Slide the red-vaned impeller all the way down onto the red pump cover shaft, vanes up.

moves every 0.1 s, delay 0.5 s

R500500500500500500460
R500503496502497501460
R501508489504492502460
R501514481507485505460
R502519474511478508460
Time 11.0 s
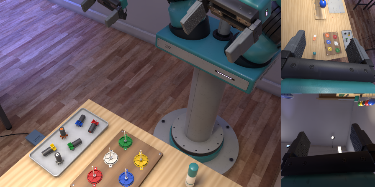C547 R461628456438533429578519441094 L526578353432550447438498578094

R503522471513472510467
R503522470514469512500
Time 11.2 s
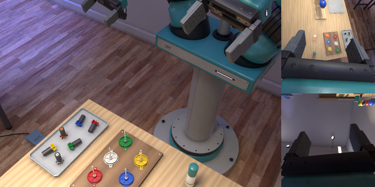C547 R461629456438533428579520442085 L526578353432550447438498578094

R503522471515468514500
R503522474514468515500
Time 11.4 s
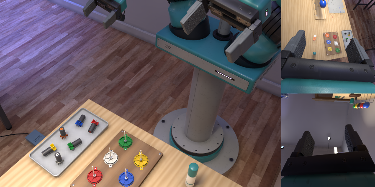C547 R461631452444534425583524449067 L526578353432550447438498578094

R503521476514468517500
R503519477513468518500
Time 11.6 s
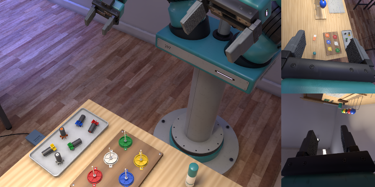C547 R461635446456538419588533468049 L526578353432550447438498578094

R502518478512469519500
R501519480512470521500
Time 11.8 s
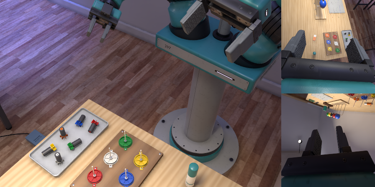C547 R462639441468542415590542487036 L526578353432550447438498578094

R501518481511471522500
R500517481510471522500
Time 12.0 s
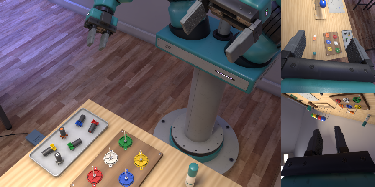C547 R462644435484549414585551513030 L526578353432550447438498578094

R500517481510472523500
R499517481509472524500
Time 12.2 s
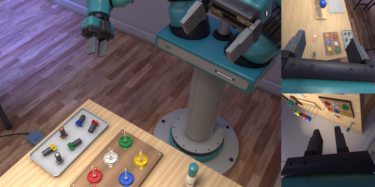C547 R463650429500558419566561544030 L526578353432550447438498578094

R499517481508473525500
R498517481507473526500
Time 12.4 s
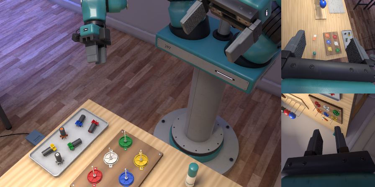C547 R463653426506564424550564558030 L526578353432550447438498578094

R499514484506477521500
R498509488504485514500
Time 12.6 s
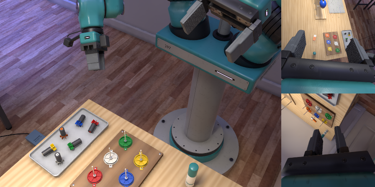C547 R463658420511573433517565574030 L526578353432550447438498578094

R498505491502490510500
R499506492502490510500
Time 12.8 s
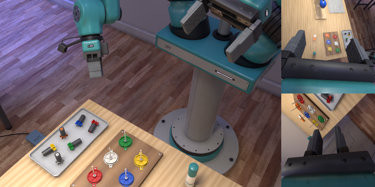C547 R463660417511578439496562579030 L526578353432550447438498578094

R499507492502491510500
R499507490501490511500
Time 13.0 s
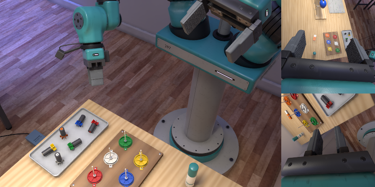C547 R463664413507584446468553578030 L526578353432550447438498578094

R498512485501484517500
R497517480502479522500
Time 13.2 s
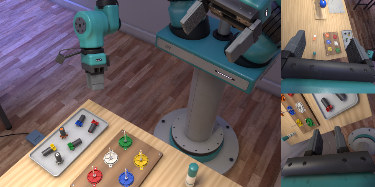C547 R462667410503586449450545574030 L526578353432550447438498578094

R497520476502477523500
R497521476501479521500
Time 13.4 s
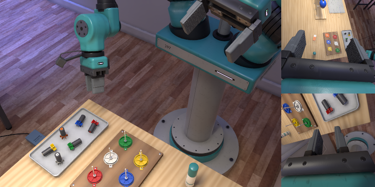C547 R462668408500587451441539570030 L526578353432550447438498578094

R498520482501485515500
R499516489501492507500
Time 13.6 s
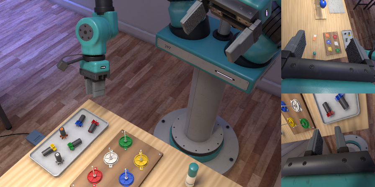C547 R462670406496588452431532565030 L526578353432550447438498578094

R500510495500497502500
hold
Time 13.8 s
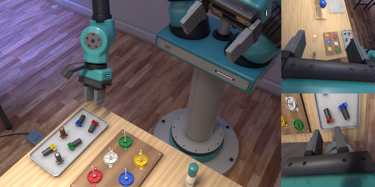C547 R461675401489587453417518552030 L526578353432550447438498578094

hold
R497505494501501500500
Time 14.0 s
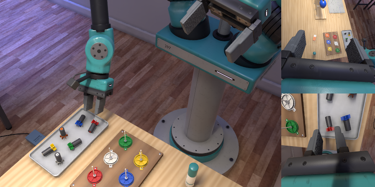C547 R460678397484586452409507542030 L526578353432550447438498578094

R494510488
R494515488501501500500
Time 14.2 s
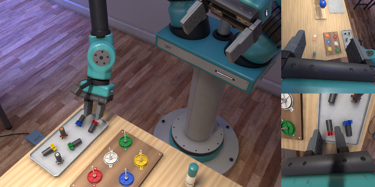C547 R460683394482586451406500535030 L526578353432550447438498578094

R495516492501501500500
R498514496
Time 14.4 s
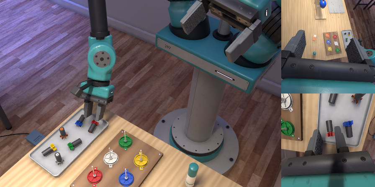C547 R460683394482585451406500535030 L526578353432550447438498578094

R499509499
hold
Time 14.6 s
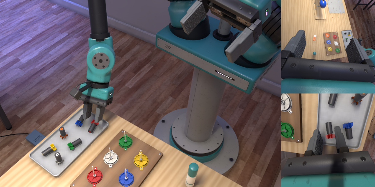C547 R459685392482586452407500536030 L526578353432550447438498578094

R500501500
hold
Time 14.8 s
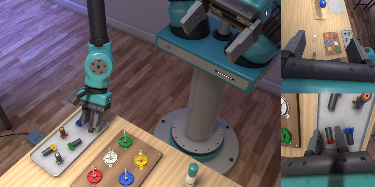C547 R458688390482586453407500536030 L526578353432550447438498578094

R500500500500500499470
hold
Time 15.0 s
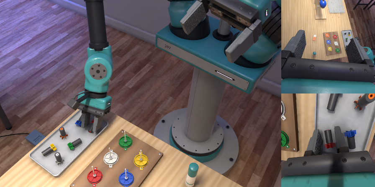C547 R458691389482586453407500537030 L526578353432550447438498578094

hold
hold
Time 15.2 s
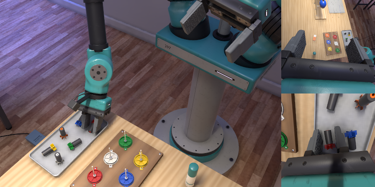C547 R458691389481586453407500536030 L526578353432550447438498578094

hold
hold
hold
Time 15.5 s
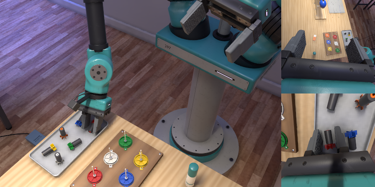C547 R458691389482586453407500536029 L526578353432550447438498578094

hold
R500491500500502500500
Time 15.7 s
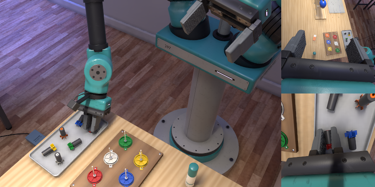C547 R458691389482586453407501536015 L526578353432550447438498578094

R500481499499505499500
R500476496498514495500
R501476493498523491500
R501478490499527488500
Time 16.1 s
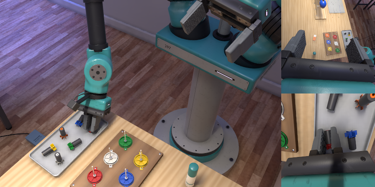C547 R458691389482586453407501536015 L526578353432550447438498578094

R502482488499528486500
R502485486498529485500
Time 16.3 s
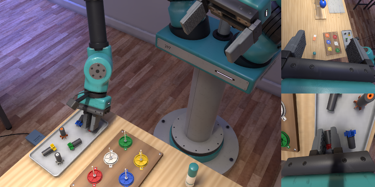C547 R457688389481586453408501539015 L526578353432550447438498578094

R503489484497530484500
R503492482497529483500
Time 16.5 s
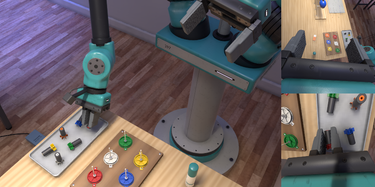C547 R457683388480586454414507550015 L526578353432550447438498578094

R503494482496529481500
R504496482496528480500
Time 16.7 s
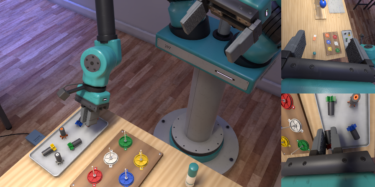C547 R458679385479588458427515567015 L526578353432550447438498578094

R504497482495528479500
R504498482494528477500
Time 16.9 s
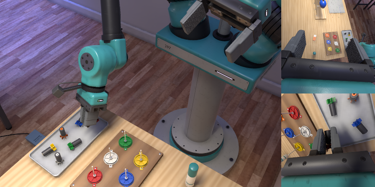C547 R458676383480589460441522578015 L526578353432550447438498578094

R503498482493528475500
R504498481493526474500
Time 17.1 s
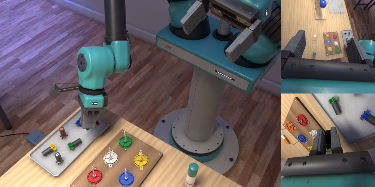C547 R459674378485591462469533589015 L526578353432550447438498578094

R504498480492525473500
R504498479491525471500
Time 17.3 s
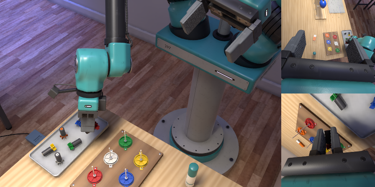C547 R460673374490592461494539592015 L526578353432550447438498578094

R504497478491524470500
R504496478491523470500
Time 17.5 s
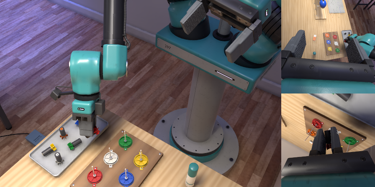C547 R460673371496591458515542590015 L526578353432550447438498578094

R504496478490521472500
R503496477490518474500
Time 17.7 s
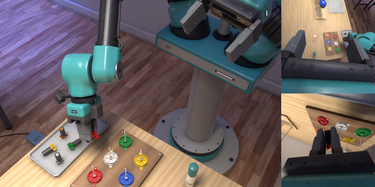C547 R461673366507587452547540579015 L526578353432550447438498578094

R502497480493513481500
R501498485495508488500
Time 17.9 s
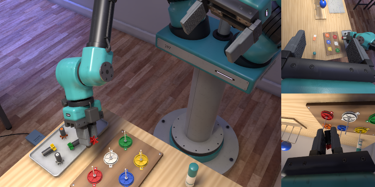C547 R462672361515581443569532565015 L526578353432550447438498578094

R501499491497504494500
hold
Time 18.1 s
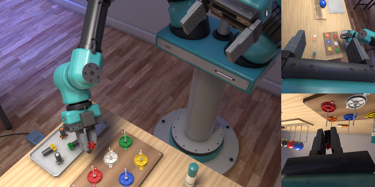C547 R463671356522573435585519549015 L526578353432550447438498578094

hold
hold
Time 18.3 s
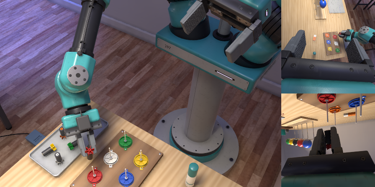C547 R464670351525564427593506537015 L526578353432550447438498578094

hold
hold
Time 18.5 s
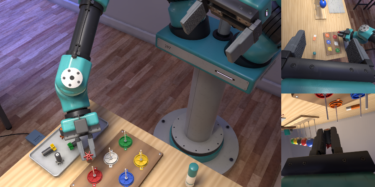C547 R464670348526559424595500532015 L526578353432550447438498578094

R500501504500495503500
R500503509500490506500
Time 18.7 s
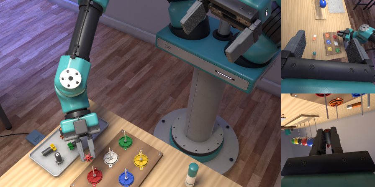C547 R464670348526559424595500532015 L526578353432550447438498578094

R500504514500483509500
R500505517500477513500
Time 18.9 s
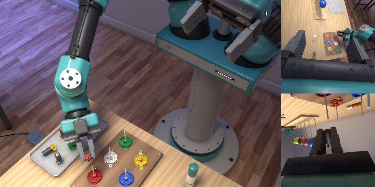C547 R464670348526559424595500532015 L526578353432550447438498578094

R499506519500472516500
R499506520500470517500
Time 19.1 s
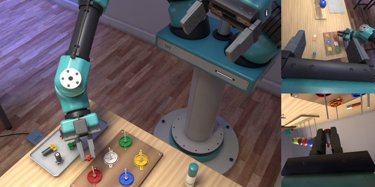C547 R464670348526559424595500532015 L526578353432550447438498578094

R499506520501469517500
R499506519501468518500
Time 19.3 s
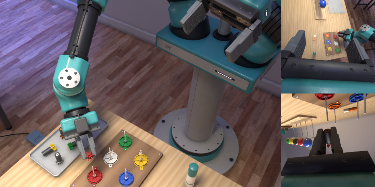C547 R464671350530561427591506542015 L526578353432550447438498578094

R498506518500469518500
R498507518500468518500
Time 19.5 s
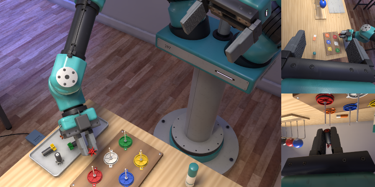C547 R464672355537564433579515559015 L526578353432550447438498578094

R498507517501469518500
R498506517501469519500
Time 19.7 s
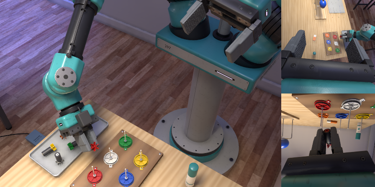C547 R464673359543570443561525576015 L526578353432550447438498578094

R497505517500469518500
R497505517500468518500
